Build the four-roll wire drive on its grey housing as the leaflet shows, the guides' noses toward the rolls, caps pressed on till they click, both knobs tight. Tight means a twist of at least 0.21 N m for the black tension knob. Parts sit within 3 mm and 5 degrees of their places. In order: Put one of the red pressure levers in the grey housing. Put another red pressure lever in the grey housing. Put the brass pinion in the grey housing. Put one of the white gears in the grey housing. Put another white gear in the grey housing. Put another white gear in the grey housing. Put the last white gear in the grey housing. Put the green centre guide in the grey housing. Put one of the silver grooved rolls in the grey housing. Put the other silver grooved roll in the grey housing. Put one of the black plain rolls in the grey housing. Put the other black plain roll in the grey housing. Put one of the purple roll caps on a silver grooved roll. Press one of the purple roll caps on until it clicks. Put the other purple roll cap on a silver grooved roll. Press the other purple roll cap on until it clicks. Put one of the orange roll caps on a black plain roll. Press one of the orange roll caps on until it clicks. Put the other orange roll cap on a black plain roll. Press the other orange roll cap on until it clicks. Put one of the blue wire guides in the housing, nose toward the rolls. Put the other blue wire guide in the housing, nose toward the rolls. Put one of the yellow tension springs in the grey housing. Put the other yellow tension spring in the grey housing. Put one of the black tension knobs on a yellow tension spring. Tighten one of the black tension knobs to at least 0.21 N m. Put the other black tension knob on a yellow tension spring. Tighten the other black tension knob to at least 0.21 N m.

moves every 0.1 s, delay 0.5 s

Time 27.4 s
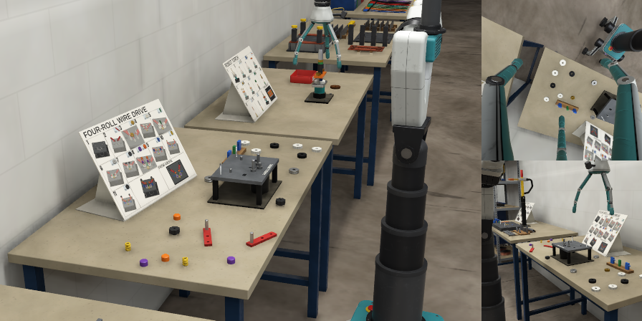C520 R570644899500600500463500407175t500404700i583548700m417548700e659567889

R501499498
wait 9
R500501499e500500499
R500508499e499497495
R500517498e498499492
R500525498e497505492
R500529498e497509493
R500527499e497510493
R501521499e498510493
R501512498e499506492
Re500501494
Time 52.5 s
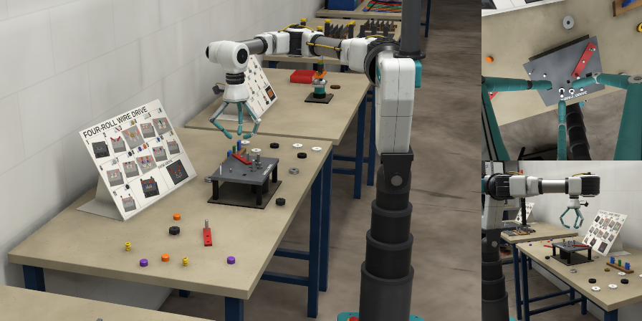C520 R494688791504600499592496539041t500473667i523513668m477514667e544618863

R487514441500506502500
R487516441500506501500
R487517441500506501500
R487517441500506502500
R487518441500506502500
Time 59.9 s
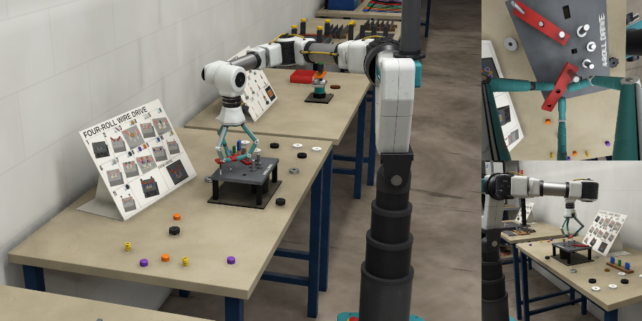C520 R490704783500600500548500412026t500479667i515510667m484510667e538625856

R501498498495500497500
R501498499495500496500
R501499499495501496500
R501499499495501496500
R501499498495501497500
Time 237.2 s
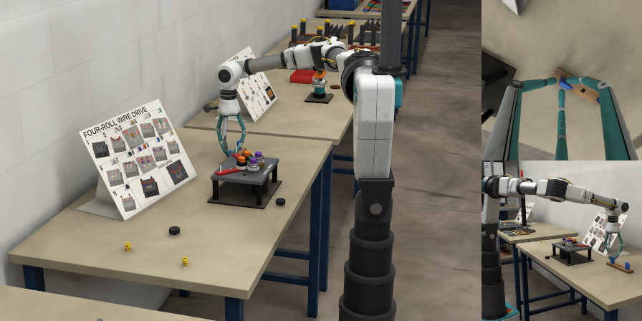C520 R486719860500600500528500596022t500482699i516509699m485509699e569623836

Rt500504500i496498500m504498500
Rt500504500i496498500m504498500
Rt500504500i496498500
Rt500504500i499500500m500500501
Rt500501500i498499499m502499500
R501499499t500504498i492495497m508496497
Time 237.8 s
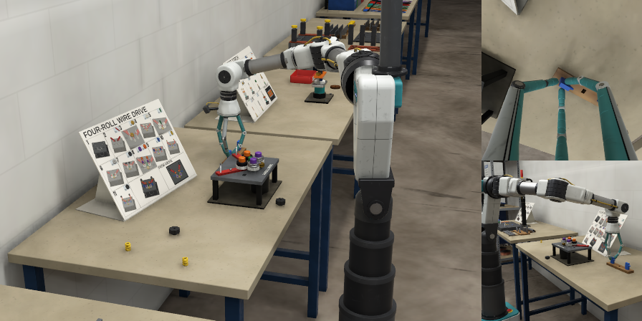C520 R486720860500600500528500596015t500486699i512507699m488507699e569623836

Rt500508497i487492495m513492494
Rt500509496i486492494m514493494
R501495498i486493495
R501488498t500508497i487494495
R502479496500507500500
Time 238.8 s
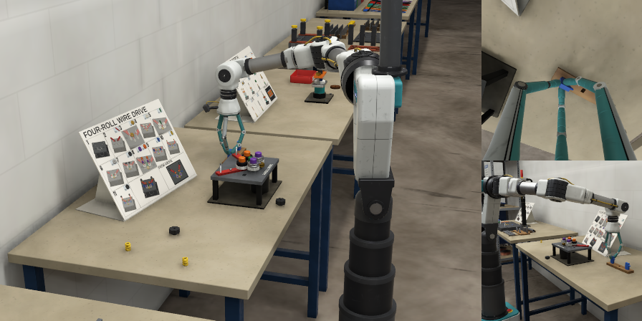C520 R486718860500600500528500596006t500492698i509505699m491505699e570623836

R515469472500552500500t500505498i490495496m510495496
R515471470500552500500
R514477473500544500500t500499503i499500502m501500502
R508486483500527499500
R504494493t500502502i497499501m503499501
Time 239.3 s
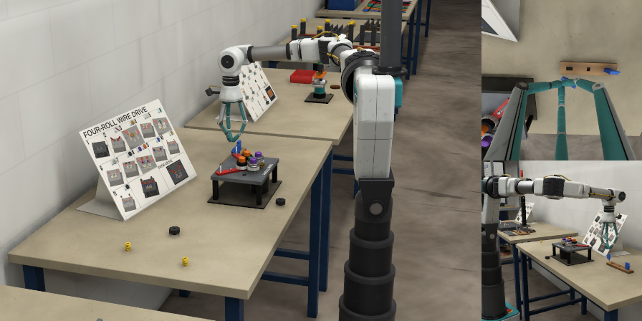C520 R489704854500600500576500565000t500495697i505503698m495503698e575620837

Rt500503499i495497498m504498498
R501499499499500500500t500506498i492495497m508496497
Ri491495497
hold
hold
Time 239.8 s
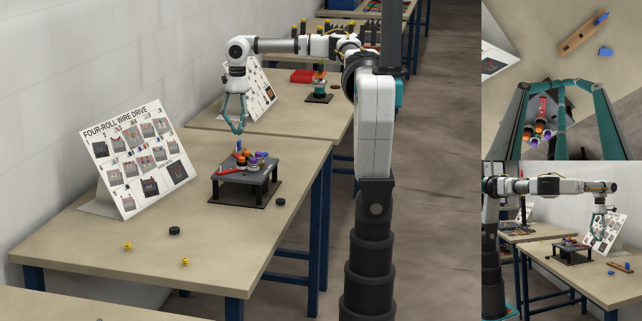C520 R494694844500600501600500508001t500494700i506503700m494503700e583618838

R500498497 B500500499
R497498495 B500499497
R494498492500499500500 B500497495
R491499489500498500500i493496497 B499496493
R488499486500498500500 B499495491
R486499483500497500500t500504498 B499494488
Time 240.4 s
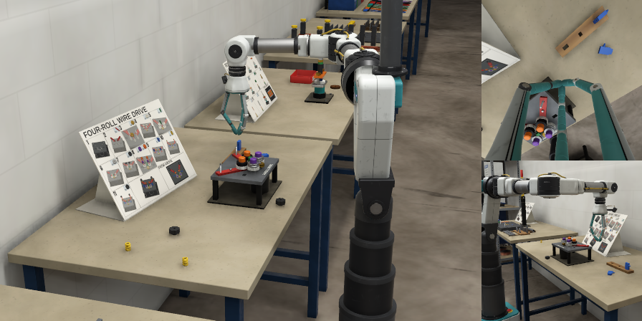C520 R494694844500600500600500507000t500495700i505503701m495503700e583618837

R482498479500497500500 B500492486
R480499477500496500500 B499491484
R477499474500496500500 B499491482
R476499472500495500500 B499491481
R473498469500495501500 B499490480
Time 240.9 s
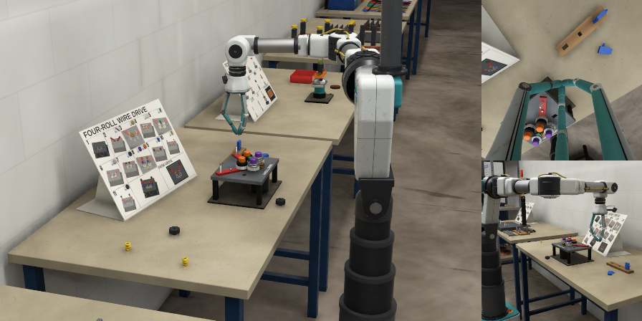C520 R494694844500600500600500507000t500495700i505503701m495503700e583619839

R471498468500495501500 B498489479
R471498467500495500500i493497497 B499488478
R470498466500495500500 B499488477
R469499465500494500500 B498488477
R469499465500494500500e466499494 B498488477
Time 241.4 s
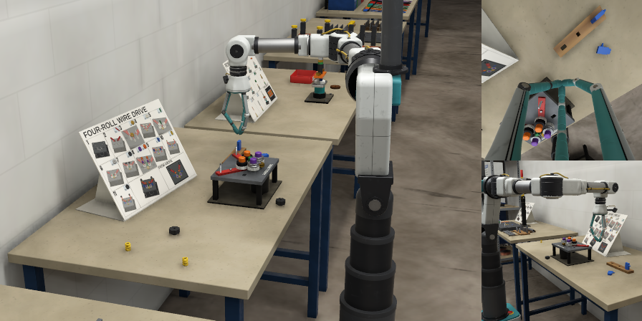C520 R495694845501600499600499506000t500495699i505503701m495503700e584619843

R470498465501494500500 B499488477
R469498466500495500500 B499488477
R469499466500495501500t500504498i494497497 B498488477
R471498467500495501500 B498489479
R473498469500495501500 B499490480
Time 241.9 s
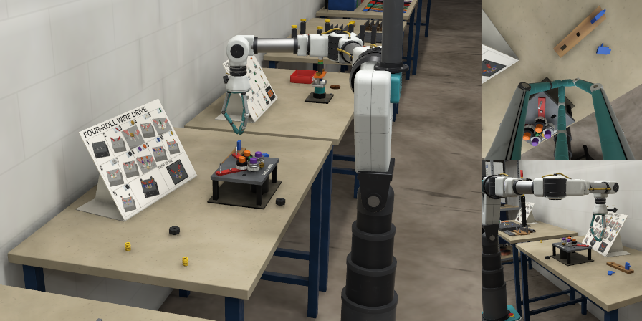C520 R495694845501600499600499506000t500495699i505503700m495503700e584620849

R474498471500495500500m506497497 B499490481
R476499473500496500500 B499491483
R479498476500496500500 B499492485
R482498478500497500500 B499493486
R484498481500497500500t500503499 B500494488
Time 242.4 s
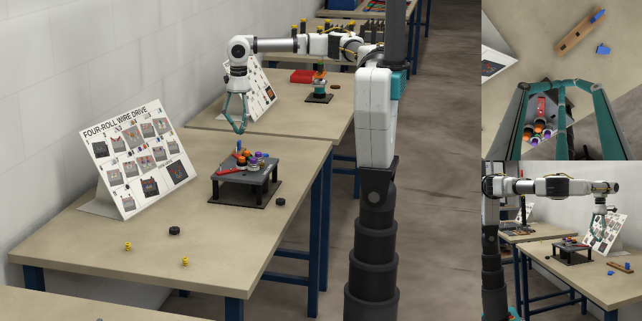C520 R495694845500600500600500506000t500495699i505503700m495503700e584620853

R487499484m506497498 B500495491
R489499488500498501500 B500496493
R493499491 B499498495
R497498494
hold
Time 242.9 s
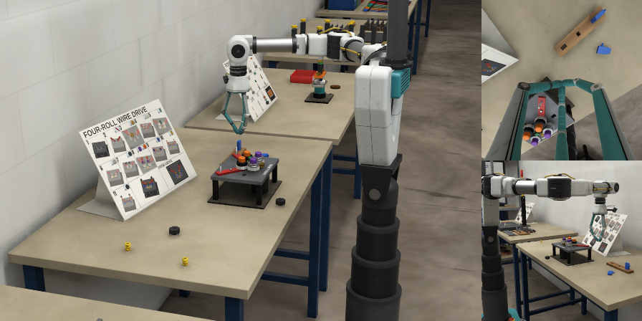C520 R495694845501600499600499506000t500495699i505503700m495503699e583620854

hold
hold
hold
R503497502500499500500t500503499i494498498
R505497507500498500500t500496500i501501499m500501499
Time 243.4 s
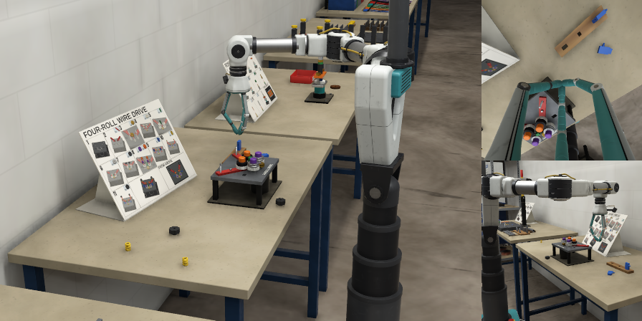C520 R495694844500600499600500506000t500495699i505503700m495503700e583621855

R510503515500495500500t500485500i511507500m490507500
R516513524500492500500t500479500i517511500m484510500
R521523532500489500500
R524529537501487500500t500494500i507504500
R525532540501486501500i502500500
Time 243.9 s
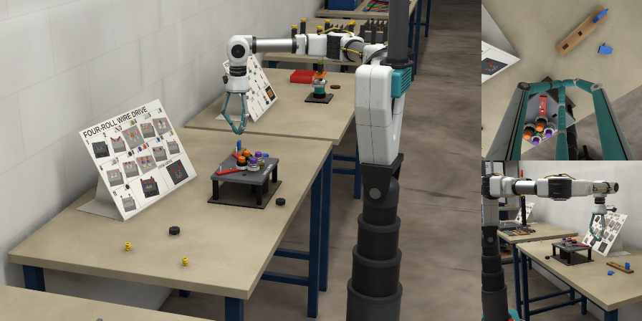C520 R495694844500600499600500507000t500495699i505503700m495503700e583621855

R525533540501486501500i500499500m499500500
R524531539500487501500
R522529536500488500500t500501501
R519526530501490500500i499499500m500499500
R515522523501492500500t500501500
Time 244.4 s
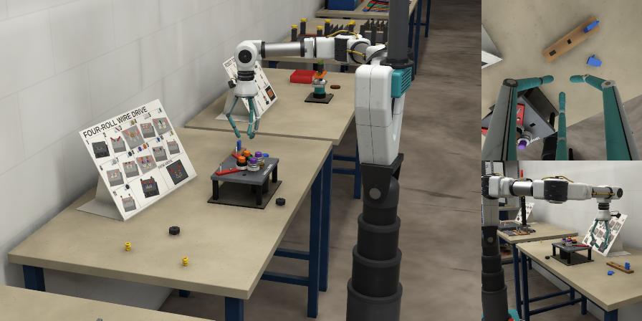C520 R502702857500600499598500522039t500474699i522514700m479513700e590623857

R511518516
R507514510
R504510504
R502506501
R501503499500499500500
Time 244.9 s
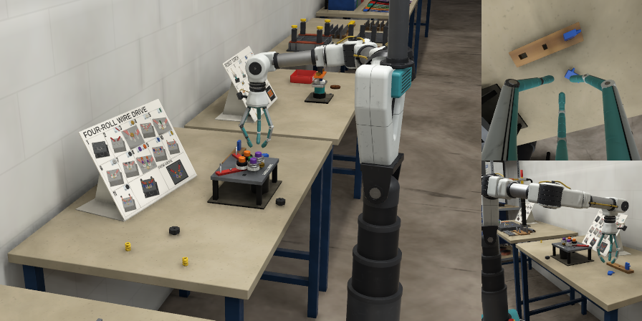C520 R512717874500600499592500540038t500474700i522513700m478513700e599628858

hold
hold
R500499498
hold
hold
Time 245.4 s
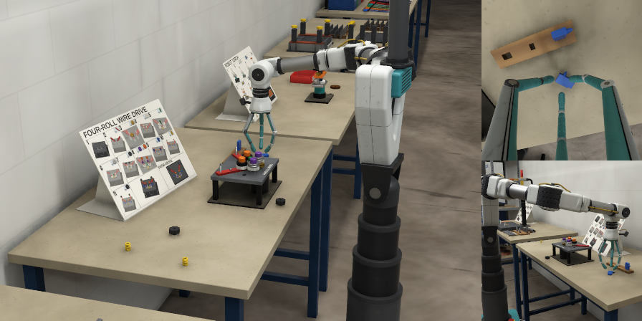C520 R515722878500600500591500542037t500475699i521512700m478513700e600630858

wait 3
R501498499
hold
hold
R501499500
R501501501
R501503501
R501504500
R501506499
R501508498
R501508498
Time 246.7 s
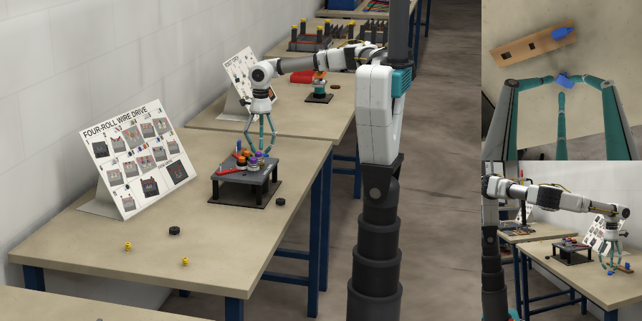C520 R515723878500600499590500543037t500475699i521512700m478512700e600630858

R500507499
R500505499
R500503498
hold
hold
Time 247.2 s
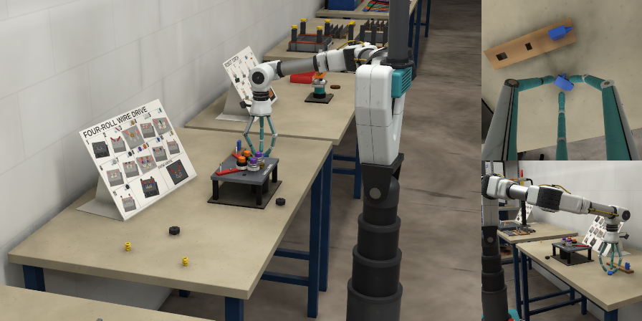C520 R515726879500600499590500543037t500475699i521512700m478512700e599631858

hold
Rt500502500i497498500m503499500
Rt500505500i495497500m505498500
Ri495497500m504497500
Rt500505500i495497500m504497500
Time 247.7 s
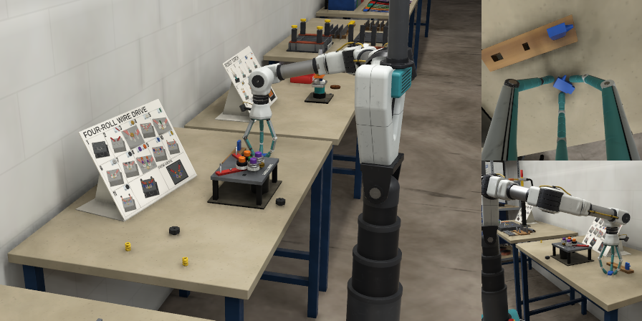C520 R515729878500600499590500543037t500475699i521512700m478512700e599633857

Rt500505500i495497500m505497500
Rt500502499i496497498m504498498
Rt500506498i490494496m509495496
Rt500510496i486492494m514492494
R501497499m513493496
R501493499
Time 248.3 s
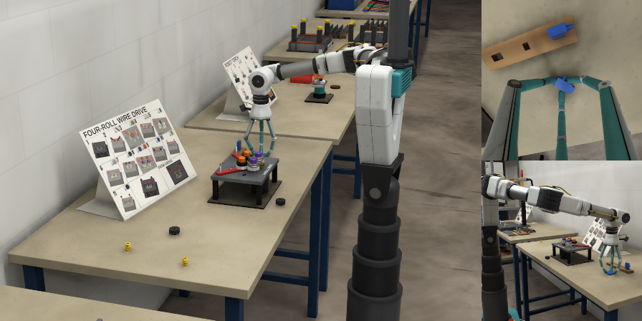C520 R515729878500600500590500543027t500480700i517510700m482510700e599633857

R501486499t500508498
R501477497500500501500m513493496
R501470495499499503500
R503468491497496507500
R505470488494493512500
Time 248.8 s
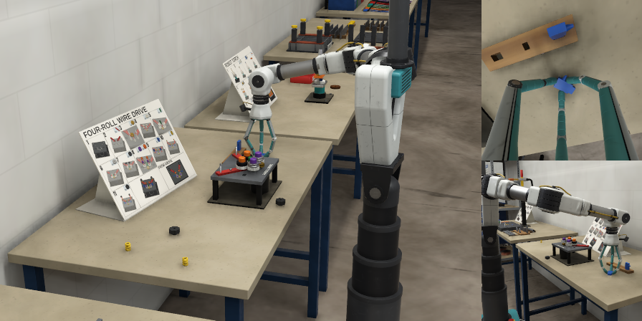C520 R515728879500600499590500543024t500482698i516509699m483509699e599633857

R507476483491491515500
R508480480490490516500
R508485476489489516500
R508489474489490516500i487494496m514494496
R507491474488490516500
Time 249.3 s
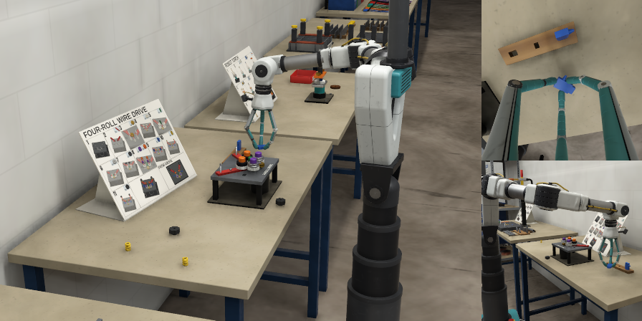C520 R515718877494600497589506546024t500482699i516509699m483509699e604629858

R507492474487490516500
R506492474487490515500
R506492474487490515500
R506493474486490514500
R506494474486490514500
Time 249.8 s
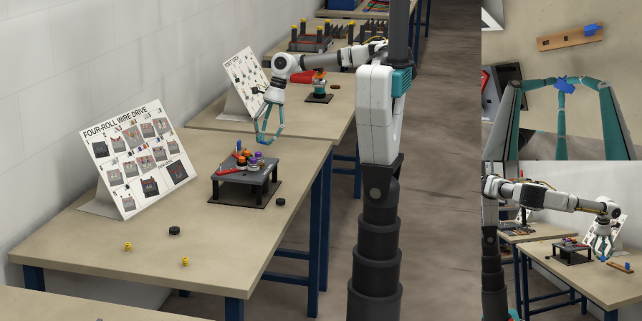C520 R517711866472594480576534556024t500482699i516509699m484509699e621628858

R506494474486490513500
R506493473485490513500
R505493473485489513500i486494495
R505494473484489512500e494510500
R504495473484490512500e493510500
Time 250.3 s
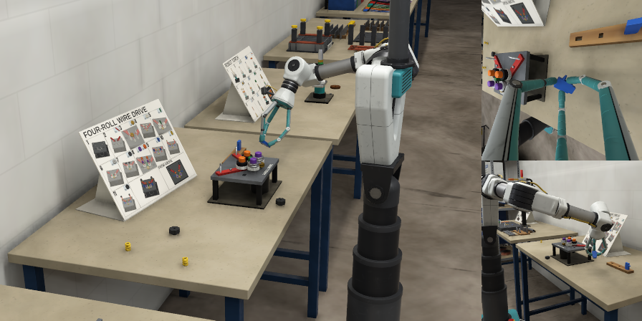C520 R518707853457579456556561556024t500482699i516509699m484510699e632628857

R504495473484490511500
R504495473484490510500
R504494473483490509500
R504495473483490509500
R504495473483490509500
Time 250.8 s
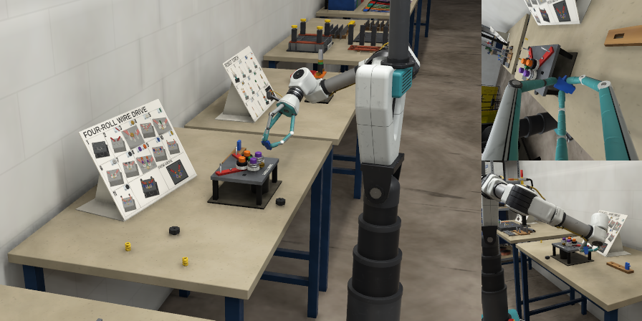C520 R520703840453557433533582547024t500482699i516509699m484510699e634631856

R503495473483490508500
R503495473483490507500
R502498476485491506500
R502499479487492505500
R502502483490494503500
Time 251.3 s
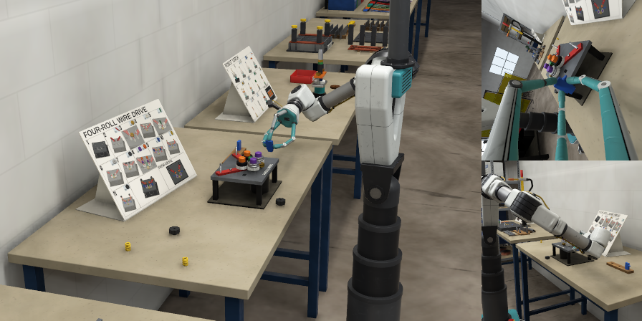C520 R522699827458530414513595527024t500482699i516509699m484510699e629638856

R502505487493496502500
R501506492
R501506496
Rt500507498i486495495m515494495
R501501498
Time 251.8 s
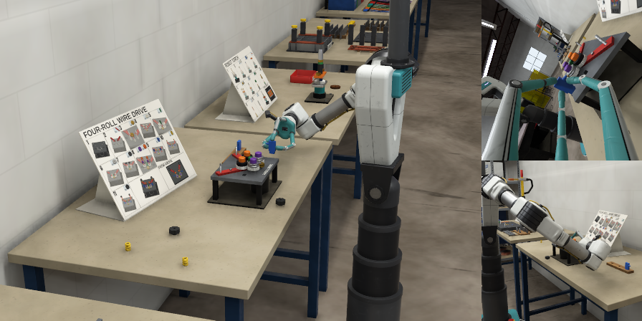C520 R524697816469505405501600505024t500482699i516509699m484510699e620648854

hold
R500499498
hold
hold
R500499498
